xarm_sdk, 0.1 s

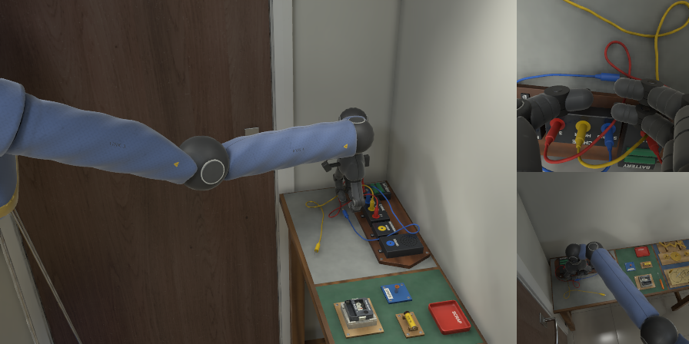R 1008 -21 48, 0 -1 -100, 14 99 -1, 21, tips 0 -22 159, 15 21 160, -15 21 160. Base. Camera 309 -1303 1092, 27 80 -54, 94 -34 -4
arm.set_servo_cartesian([1008.1, -20.8, 47.5, -179.4, 0.3, 171.9])
arm.set_gripper_position(115)
arm.move_thumb(0.0, -22.2, 158.8)
arm.move_index(15.2, 21.1, 160.3)
arm.move_middle(-15.2, 20.7, 160.1)
base.move(0.0, 0.0, 0.0)

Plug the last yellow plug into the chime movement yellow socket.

arm.set_servo_cartesian([1005.5, -23.4, 43.4, -179.4, 0.3, 171.9])
arm.move_thumb(0.0, -22.1, 158.9)
arm.move_index(15.2, 21.4, 160.2)
arm.move_middle(-15.2, 20.7, 160.2)
